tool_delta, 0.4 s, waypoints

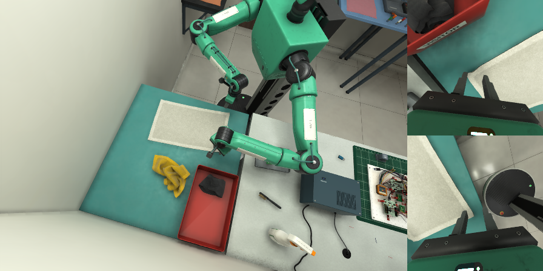R 236 945 586, -7 100 2, 46 1 89, 36. L 171 946 294, 4 100 2, -63 1 78, 36. Base. Camera 1020, 9 93 37, 100 -10 0

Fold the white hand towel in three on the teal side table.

R591464477503497451500 L555572467499501480500 B500500500
